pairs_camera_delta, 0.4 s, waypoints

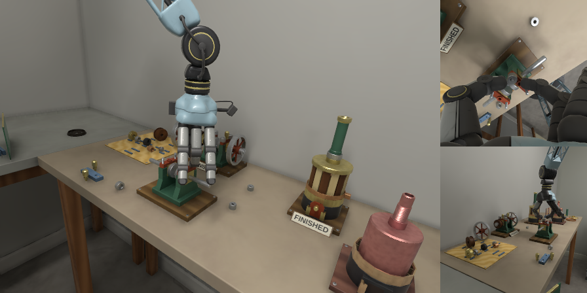R -70 36 650, -9 93 36, 16 37 -92, 23, tips 0 -24 158, 30 125 157, 0 22 160, -30 122 159. Base. Camera 1253, 9 -93 -36

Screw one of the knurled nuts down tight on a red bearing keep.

position x=+1 y=+6 z=+3 rotation rx=+4.4 ry=-41.8 rz=-16.2 grip=-2 thumb thumb_x=+0 thumb_y=+2 thumb_z=+0 index index_x=+0 index_y=-1 index_z=+1 middle middle_x=+0 middle_y=-2 middle_z=+0 ring ring_x=+0 ring_y=+2 ring_z=-2 | base forward=+0 left=+0 turn_left=+0.0
